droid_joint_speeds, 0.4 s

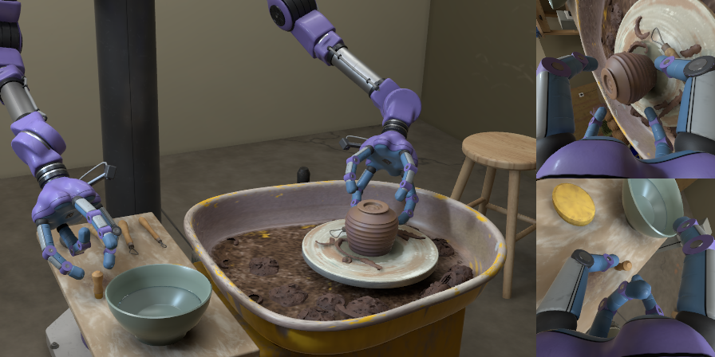R joints -3 12 79 37 -35 77, 631 -324 60, 73 11 -67, 16 -99 0, 41, tips 0 -30 179, 109 0 179, 0 30 179, 26 0 113. L joints 15 21 49 -114 65 112, 648 330 59, 54 -60 -58, -80 -16 -58, 130, tips 0 78 179, 75 0 179, 0 -72 178, -72 0 178. Camera 1994 -750 838, -79 47 -39, 50 87 2

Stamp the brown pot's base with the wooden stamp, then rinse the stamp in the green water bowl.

[0.11, -0.04, -0.18, 0.02, 0.07, -0.11, 0.79, 0.000, 0.000, 0.000, 0.000, 0.000, 0.000, 0.000, 0.000, 0.000, 0.000, 0.000, 0.000, 0.26, -0.13, -0.46, 0.03, -0.08, -0.23, 0.41, 0.000, -0.016, 0.000, -0.014, 0.000, 0.000, 0.000, 0.015, 0.000, 0.015, 0.000, 0.000]
